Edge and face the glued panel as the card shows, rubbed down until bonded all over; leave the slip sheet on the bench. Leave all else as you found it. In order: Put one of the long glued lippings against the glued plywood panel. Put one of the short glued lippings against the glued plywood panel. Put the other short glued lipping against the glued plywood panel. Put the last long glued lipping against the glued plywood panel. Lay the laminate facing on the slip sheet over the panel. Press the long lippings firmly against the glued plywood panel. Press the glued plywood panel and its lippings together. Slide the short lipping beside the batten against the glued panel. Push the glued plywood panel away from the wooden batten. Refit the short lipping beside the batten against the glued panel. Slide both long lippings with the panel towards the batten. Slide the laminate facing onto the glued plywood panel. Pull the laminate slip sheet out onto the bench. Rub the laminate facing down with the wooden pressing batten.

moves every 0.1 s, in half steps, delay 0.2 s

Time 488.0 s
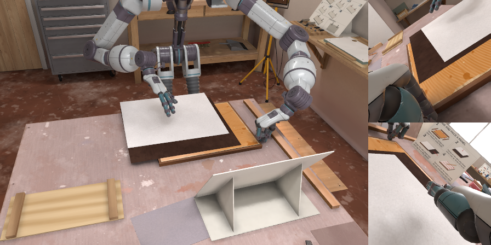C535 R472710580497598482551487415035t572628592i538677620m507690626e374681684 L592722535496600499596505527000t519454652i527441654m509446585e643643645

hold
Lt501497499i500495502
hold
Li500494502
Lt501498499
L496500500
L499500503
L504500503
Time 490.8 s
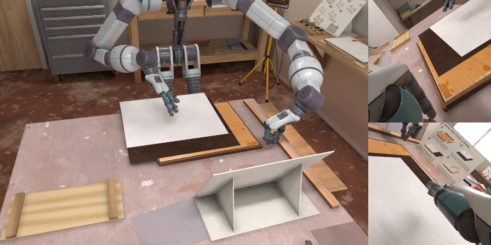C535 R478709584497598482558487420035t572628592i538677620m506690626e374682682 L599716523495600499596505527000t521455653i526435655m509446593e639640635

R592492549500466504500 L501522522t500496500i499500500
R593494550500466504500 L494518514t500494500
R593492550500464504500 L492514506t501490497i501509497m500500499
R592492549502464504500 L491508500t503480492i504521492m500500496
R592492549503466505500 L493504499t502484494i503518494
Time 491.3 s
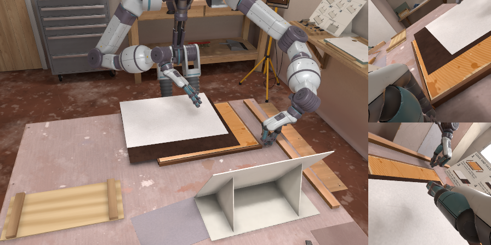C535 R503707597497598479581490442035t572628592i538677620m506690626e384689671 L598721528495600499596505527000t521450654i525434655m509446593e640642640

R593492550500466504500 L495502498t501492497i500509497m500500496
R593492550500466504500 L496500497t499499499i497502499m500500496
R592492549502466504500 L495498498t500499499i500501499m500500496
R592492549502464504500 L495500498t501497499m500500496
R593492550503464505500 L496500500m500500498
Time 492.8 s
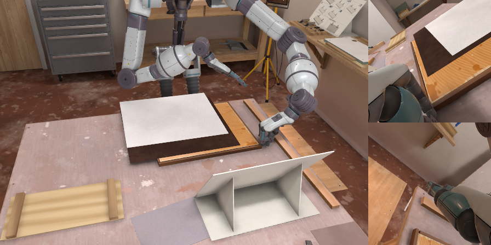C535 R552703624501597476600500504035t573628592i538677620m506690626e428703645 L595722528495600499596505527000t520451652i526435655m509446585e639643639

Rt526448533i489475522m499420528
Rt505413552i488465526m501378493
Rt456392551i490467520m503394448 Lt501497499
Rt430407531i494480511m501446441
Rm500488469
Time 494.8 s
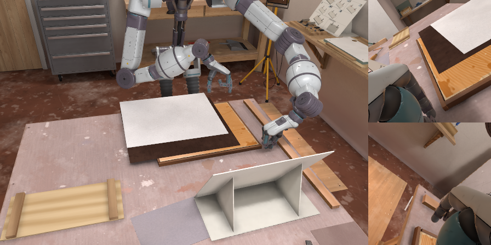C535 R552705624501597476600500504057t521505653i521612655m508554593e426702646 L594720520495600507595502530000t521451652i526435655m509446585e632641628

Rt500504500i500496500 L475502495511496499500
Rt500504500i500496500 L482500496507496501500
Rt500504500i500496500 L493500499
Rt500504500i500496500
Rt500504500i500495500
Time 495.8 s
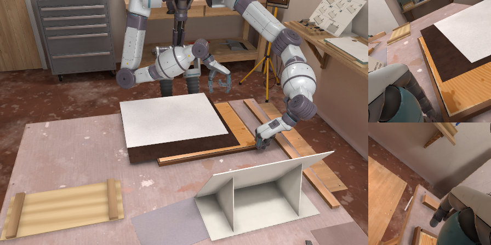C535 R552705624501597477600500504039t521517653i521598655m508554593e426702646 L589720519495599513595500533000t521451652i526435655m509446585e628641624

Rt500504500i500495500
Rt500504500i500495500
Rt500504500i500495500
Rt500504500i500495500
Rt501504500i501494500
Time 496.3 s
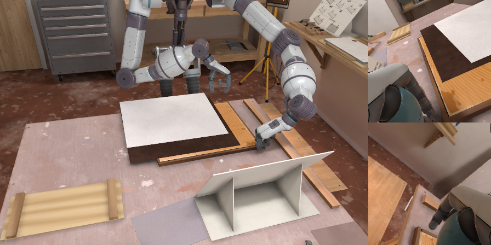C535 R552705624501597477600500504031t521522653i522592655m508554593e426702646 L589720519495599513595500533000t521451652i526435655m509446585e628641624

R500502500t501504500i501494500 L503500501
R500508500t500504500i500494500 L511502503497502499500
R500516500t500504500i501495500 L523502508496502500500e518496513
R500524500t500505500i501495500 L532502513494502501500e525496521
R500528500t500505500i501494500 L537500514492502502500e526500527
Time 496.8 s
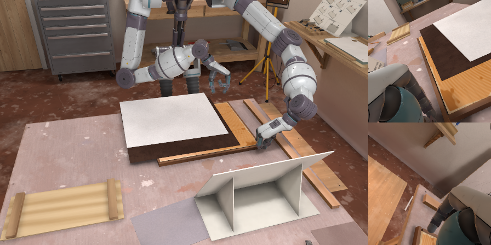C535 R552707624501597477600500504021t521527653i523584655m508554593e425703647 L591720520496599512595500532000t521451652i526435655m509446585e630640625

R500528500t500505500i500495500 L533502514492500502500e522502529
R500528500t500505500i500495500 L525504516494500501500t501498499
R500528500t500505500i500495500 L508504519
R500528500t500505500i501495500 L498506522
R500524500t500505500i501494500 L493506522
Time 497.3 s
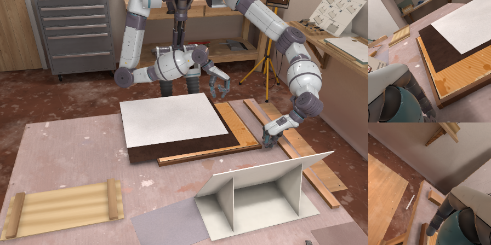C535 R552715624500597477600500503010t522535653i524576655m508554593e422702649 L598721524495600506595503531000t521451652i526435655m509446585e636641632

R500520500t500505500i501495500 L494504519
R500514500t499505500i500495500 L494504514
R500512500t499505500i500494500 L493504508
R499512498t499505500i500495500 L494502501
R499512498t500506500 L495500498
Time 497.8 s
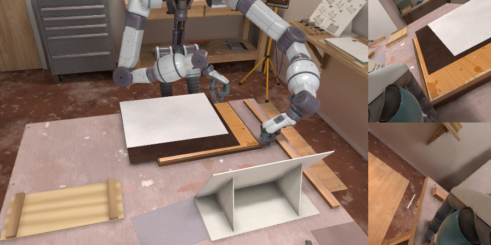C535 R552720624501597476600500504000t521542654i524569656m508554593e420702651 L596722528495600506595503531000t521452652i526435655m509446585e638642636

R499510498t500506500 L495500498
R500506500t500506500 L496500500
Rt501504499i501496499 L496500500
Rt501507497i501492497m500500498 L495500498
Rt501503499i501496499m501500496
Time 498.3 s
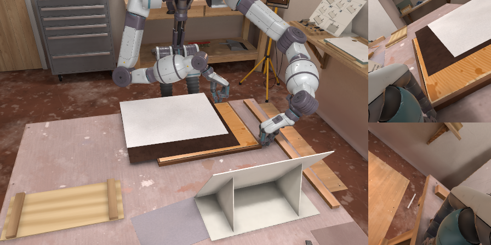C535 R552722623501597477600500504000t521549654i525565655m508554593e420702651 L595722528495600506595503531000t521452652i526435655m509446585e638642636

Rt500504499i500496499
Rm500500496
Ri501496499m500500497
Ri501497499 Lt500497499
Rt501503499 Li501500500
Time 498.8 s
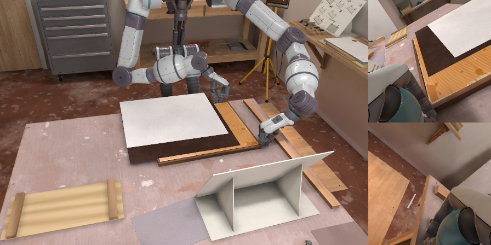C535 R552722623501597477600500504000t521549653i525565655m509554587e420702651 L595722528495600506595503531000t521452652i526436655m509446585e638642636

Rt500502499i500499499m500500501
Rt500501499i500501500m500500502
Rt500502499m500500504 L503500501
Rt500503499 L506500499t501498499
Rt500504499i500501500 L512498496
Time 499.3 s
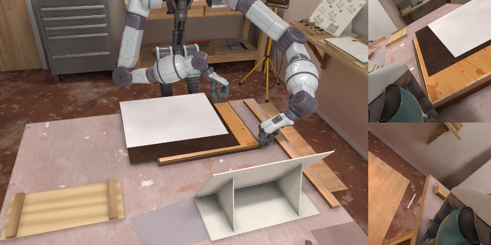C535 R552722623501597477600500504000t521546654i526563654m509554589e420702651 L595722528495600506595503531000t520452652i527436655m509446585e638642636

L514496488
Ri500502500 L515494476t500498500
L508494468
Rm500500499 L493494470502500499500
L477498478505500497500
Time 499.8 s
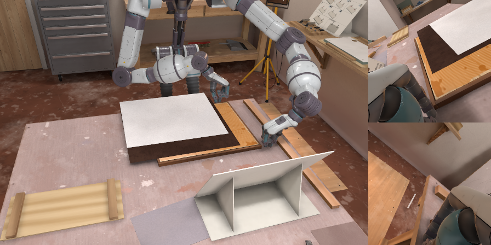C535 R552722623501597476600500503000t521546654i526562654m509554591e420702651 L598721523494600506595504531000t521452652i527435655m509446585e635642632

R500500500 L466502487508498498500i500502500e479492473
L462502488508498498500t501497500
Rt500503499 L468500492506498499500
R500500500500498500500 L478502496504498500500
Ri500503501
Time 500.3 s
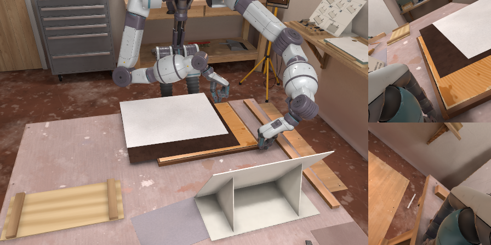C535 R552722623501597476600500503000t521546654i526562654m509554590e420702651 L590721519495599512595501532000t521451653i527435655m509446585e629640625

hold
Ri500502500 L500500500
Rt500504498i500499499m500500499
Rt500504499m500500498 L495500498
R497500499t500504499i500501500 L481502494
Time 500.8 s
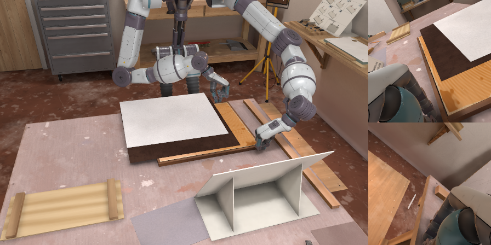C535 R552722623501597476600500504000t521547653i526563655m509554590e420702650 L589721519495599513595500532000t521451653i527435655m509446585e628641624

R496502497m500500498 L465502489
R494502497 L453502484
R493502495t501504499i500503501 L449502484
R494502497t500503499 L450502486
R496502497m500500501 L457504491e485498485
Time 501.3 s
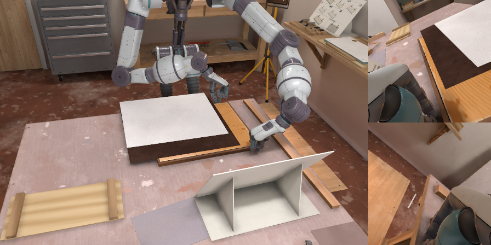C535 R551722623501597476600500504000t521546653i526562654m509554587e418702650 L579722516495599513595500532000t521451653i527435655m509446585e624642621

R498502496t500503499i500501500 L476504497e496498493
R502502495t500503499m500500499 L489502501
R502502495 L494502506500500500500
R502502495 L497502506
L497504506
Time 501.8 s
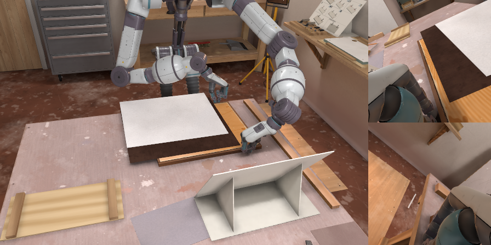C535 R550722622501597477600500504000t522547653i527563655m509554587e418702650 L573722516496599513595500532000t521451653i527435655m509446585e622642619

R502502495 L498504505
hold
Rt499506498i500499499 Li500503499
Rt500517494i501489495
Rt502527490i504479490m500501498
Rt502530488i504477488m500500496
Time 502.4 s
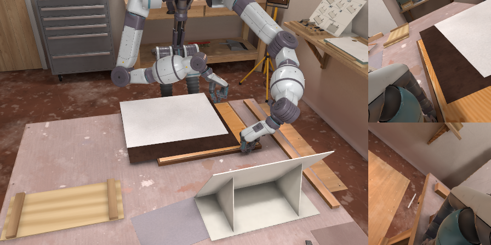C535 R551722622501597477600500504000t522546653i527562654m509554586e418702650 L572723517496599513595500532000t521451653i526435655m509446585e623643620

R502502492t503528489i505479490 L499502503
R503502489t503530488i505475488m500500496 L498502505i500502499
R504502486 L498504508
R505502484497500499500m500501497 L498504508
R504502482t503530488i505474488m500501498 L497506511
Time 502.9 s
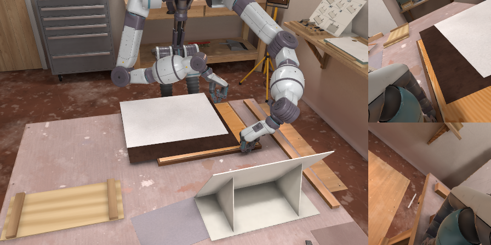C535 R551722622501597477600500504000t522548653i526561654m509554582e418702649 L572723517496599513595500533000t521451653i526434655m509446585e623643621

R505504479 L495506512t501490496i502512496m500500501
R506504477 L494508514t503480492i504523491m500500499
Rt500513496i501493497m500500502 L492508515t504473488i506531486m500499497
R503504476i501494498m500499504 L494508514m500500496
R503504476m500499504 Lm500500496
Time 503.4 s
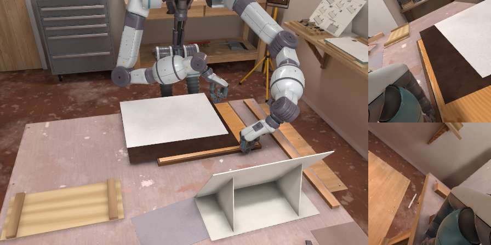C535 R551722621500597478600501504000t523547654i526560654m509556579e419702649 L572723518496599512594500533000t519447651i525434655m509445584e624643622

Rt502532487i504475488m500500501 Lt505476490m500499497
Rt499515495i500492497 Lt506475490i506531486
Ri500493497m500500501 Lm500499498
R504504473t499514496 L493510517
R505504470t500516495i501492497m500500502 L491510521
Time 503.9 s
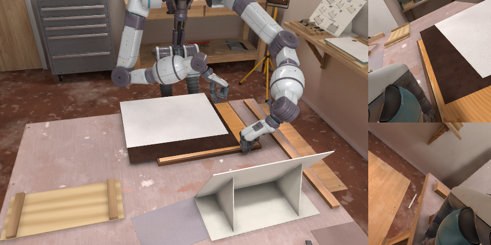C535 R551722621500598478600501504000t523546654i526560654m509555582e419702649 L572723518496599512594500534000t519446652i525433656m509444579e624643622

R505504468t500517495i501492497m500500501 L490512524
R504504466t499517495i500493497 L491514525
R504506464t499516495i500495498 L490514528
R504506461m500500501 L488514529
Lt505477490i506532486
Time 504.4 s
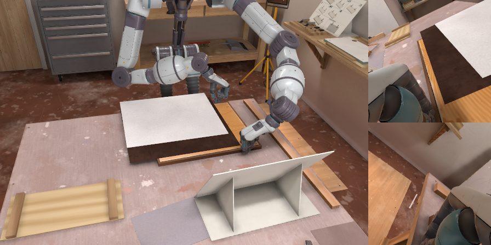C535 R551722621500598479600501505000t523545654i527558653m509555584e420702648 L572722518496599511594500534000t519445652i525433656m509444578e625643623

Rt499518495i500494498
Rt499519494i500494497 Li506531486
Rt499518495i500494498 Lt505481492i505528488m500500501
Rt498516495i499496498 Lt506479491i506530487
Rt501536486i503478489m500500498 Lt506477490i506532486
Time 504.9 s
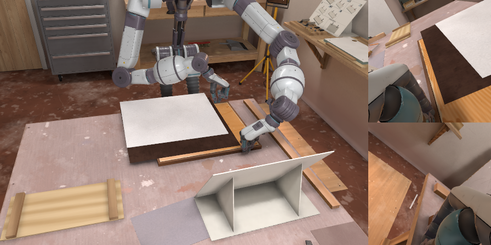C535 R552722621500598479600501505000t524544655i527558653m509555585e420702648 L572722518496599511594500535000t519445651i524433656m509444578e625643623

Rm500500496
hold
Rt498512497i499500500m500501497 Lt505480491i505530487
Rt497507498i498505501m500500502 Li505529487
Rm500499506 Lt506479491i506530487
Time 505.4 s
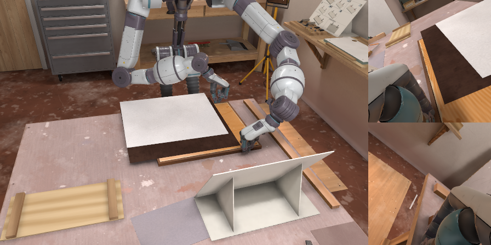C535 R552722621500598479600501505000t524544655i527558653m509555581e420702648 L572722518496599511594500535000t519445651i524432656m509444579e625643623

Rt498511497i499501500m500499507 Lt506477490i506532486
Rt498516496i499497499 Li506533485
Rt498517495m500500501 Lm500500499
R500506466t498514496i499499499m500500499 L488514524t506479490i506531486
R497504470t498509497i499504501m499500500 L490512519
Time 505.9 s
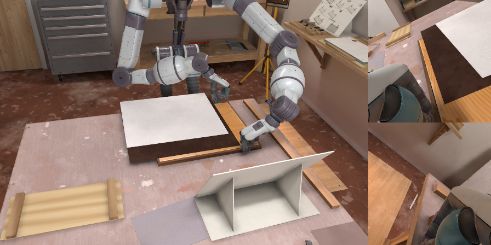C535 R552722621500598480600501505000t524544655i527558653m509554588e420702648 L572722518496599511594500535000t519444651i524432656m509444579e625643623

R497504477i499503501m500500502 L493510513t506477489i506532485
R495504482t502535486i504477489m500500498 L495506507
R494502489i504476488m500500496 L496504500
R494502494t500521493i501489495m500500496 L499500494
R496500500t499507498i500501500 L502498490i506531486
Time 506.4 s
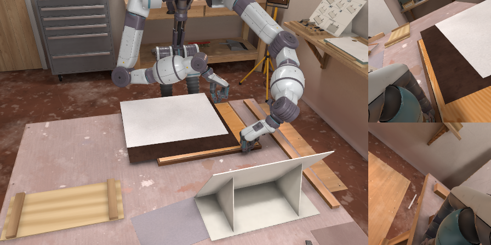C535 R551722622501597477600500504000t522547654i526560654m508554585e419702649 L572723517495599513594500533000t519446651i525434655m509444578e623643621

R496498505t503530488i505477489 L504496486
R498498508t503532487i505473487m500501498 L502496487
Rt504528489i505475489m500500497 L501498493t506478490i506528487m500500499
Rt504530487i505473487m500500496 Lt504485494i504520492m500499497
Rt504529487m500501497 Lt503492497i503513496
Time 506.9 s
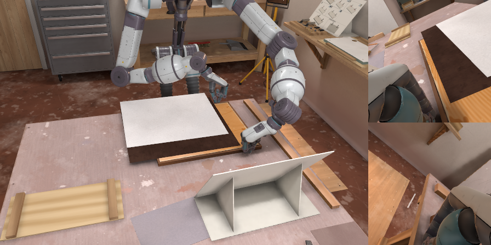C535 R550722622501597476600500504000t520550653i525563654m509555583e418702650 L573722515495599513595500532000t519446652i525435655m509444578e621643619

Rt504522491i504480491 Lt502500499i500504499m500499497
Rt504526489i504477489 Lt500503500i496501500m500500501
Rt505530487i505473487 Lt501502499i499500500m500502505
Rt504526489i505476489m500500498 L502500499t501500499m500502507
Rt503519492i503484493m500501497 L513500502m500502507
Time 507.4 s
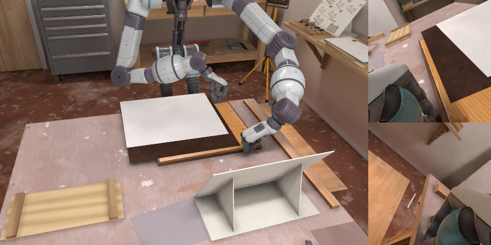C535 R550722622501597476600500504000t520549653i526562654m509556580e418702650 L573722515496599513595500532000t520451652i527435655m509444578e621642619

Rt502511495i502491496m500501497 L523500506498500501500
Rt501503498i501499500m500501497 L539498509496500500500m500500503e523494517
Rt501501499i500501500m500500501 L550498512496502500500t501495499i500505498m500500502e528492519
Rt500501499i500501500m500499504 L555496514496502500500t502485495i502516494m500500501e527494522
Rm500498506 L553500515496502502500t502488496i502511495m500500496e526498523
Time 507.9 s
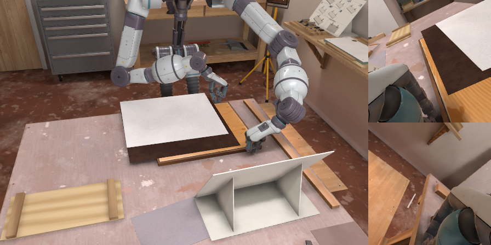C535 R550722622501597476600500504000t520548652i526564655m509557576e418702650 L581721516496599511595501532000t520451651i527436655m509445585e625641622

Rm500498506 L554494512496500500500t501497499i500503499m500500496e525494521
L552498513496500500500t501501500i498499500m500500496e523498522
Rm500500503 L548498513496502502500i498499500m500499500e520498521
L542502516496502502500t501501500m500500502e519500519
L524502519m500500503
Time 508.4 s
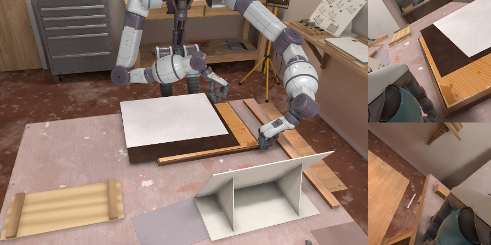C535 R550722623501597476600500504000t520546653i527562654m509555584e417702650 L596721520495600506595503530000t519451651i527435655m509445581e632641628

Rm500500501 L504504520i500501500m500500503
L494508519t501499500m500500502
L492506515t502491497i502510496m500500502
Ri500503501 L493504508t503480493i503522491m500501500
L495502503t504477490i504524489m500500496
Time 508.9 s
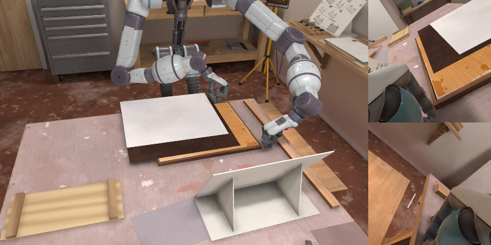C535 R550722623501597476600500504000t520546653i527562654m509555585e417702650 L597722525495600506595503530000t520450651i528437655m509445585e636641633

L496500500t503485494i504516494m500500496
L495500498t504493497i504508497m500500496
Ri500501500 L495500498t502501500i502500500m500500497
L495500498t501504501i497496501m500499497
L495500498m500499500
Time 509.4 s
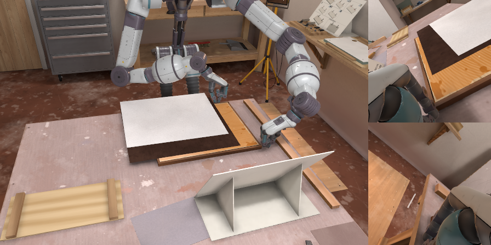C535 R550722623501597476600500504000t520547652i527563655m509555585e418702650 L595722525495600506595504530000t519449650i529436655m509445579e636642633

L495500498t501502500m500500503
L495500498t501498499i500503499m500501505
Lt502486495i502515494
Lt504476490i504525488m500500501
Lt503478491i503522489m500499497
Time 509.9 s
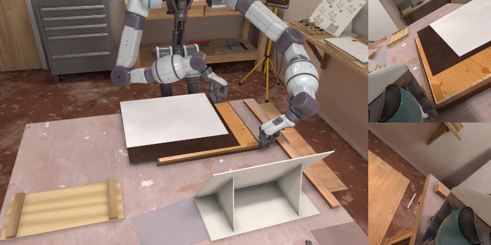C535 R550722623501597476600500504000t520547652i527562655m509555585e418702650 L594722524494600506595504530000t520449650i530438654m509446583e635642633

Lt503487495i502514494m500500496
Lt504495498i504506498m500500496
Lt503502500i502498501m500499497
L503500501t501506501i496494502
L505500502t501505501m500500502
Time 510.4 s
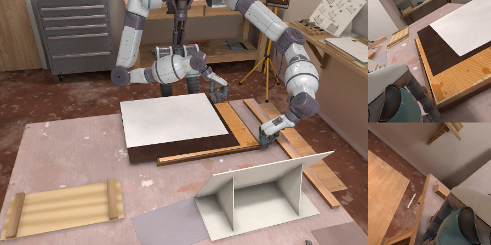C535 R550722623501597476600500504000t520547652i527562655m509555585e418702650 L594722524494600506595504530000t518448649i529437655m509444578e635642633

L512498501m500501504
L515496499t502492498i501510496m500501506
L515494490t503480494i501522491m500500503
L511494478t504475490i504526487m500499500
Rt500502499i500503500 L496496475502500499500t503483493i501519491m500500496
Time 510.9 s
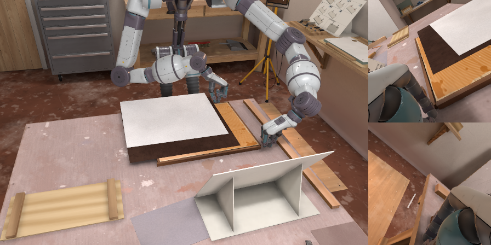C535 R550722623501597476600500504000t520547652i527562655m509555585e418702650 L597721524494600506595504530000t519448649i528437654m509445583e635642632

L482498478505500497500t504491497i504511496m500500496
L469500485508498498500t504499499i503503499m500500497
L462500488508498498500t503505501i502496502m500499497
L467502493506498499500m500499500e484494479
L474502494506498499500m500500503
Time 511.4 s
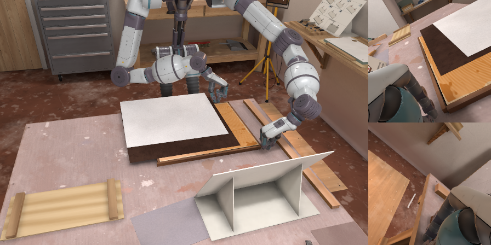C535 R550722623501597476600500504000t520546652i527562654m509555585e418702650 L591721518495599511595501531000t518450649i528435656m509444578e629641625

L487500498t502492498i501510496m500501505
Lt503480494i502523490
Lt504475490i504526487m500500501
L500500500t504481493i503517492m500500496
Lt504488496i504508497m500500496
